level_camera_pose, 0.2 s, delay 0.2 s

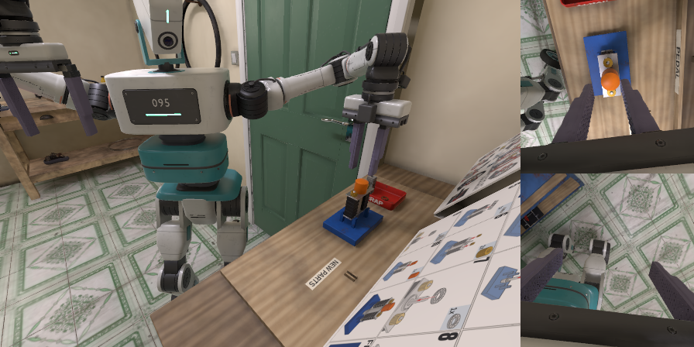R -446 151 504, 0 100 0, -100 0 6, 128. L 252 272 528, 0 100 -1, 65 0 -76, 40. Camera 1309, -1 48 88, 100 2 0
R389538376500600500400500506128 L563568382500600499565500424040

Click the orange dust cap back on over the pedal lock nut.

L554560393500600500565500424069
